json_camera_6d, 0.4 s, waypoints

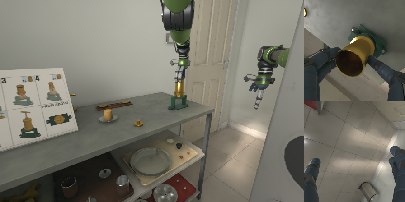R 582 -21 796, 14 72 68, 34 -68 65, 126, tips 0 -75 146, 12 74 147, -12 74 147. L 175 -119 869, -17 99 -2, 46 9 88, 47, tips 0 32 145, 12 -33 146, -12 -33 147. Base. Camera 1093, 0 -95 -30
{"right": {"position": [0.582, -0.021, 0.796], "rotation": [-0.928, -0.141, 0.345, 0.345, -0.676, 0.651], "gripper": 0.126, "thumb": [0.000, -0.075, 0.146], "index": [0.012, 0.074, 0.147], "middle": [-0.012, 0.074, 0.147]}, "left": {"position": [0.175, -0.119, 0.869], "rotation": [-0.873, -0.143, 0.467, 0.458, 0.094, 0.884], "gripper": 0.047, "thumb": [0.000, 0.032, 0.145], "index": [0.012, -0.033, 0.146], "middle": [-0.012, -0.033, 0.147]}, "base": [0.000, 0.000, 0.000]}

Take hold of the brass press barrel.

{"right": {"position": [0.583, -0.021, 0.796], "rotation": [-0.928, -0.140, 0.345, 0.345, -0.677, 0.651], "gripper": 0.126, "thumb": [0.000, -0.075, 0.146], "index": [0.012, 0.074, 0.147], "middle": [-0.012, 0.074, 0.147]}, "left": {"position": [0.176, -0.120, 0.866], "rotation": [-0.530, -0.251, 0.810, 0.794, 0.190, 0.578], "gripper": 0.033, "thumb": [0.000, 0.015, 0.141], "index": [0.012, -0.018, 0.143], "middle": [-0.012, -0.018, 0.144]}, "base": [0.000, 0.000, 0.000]}
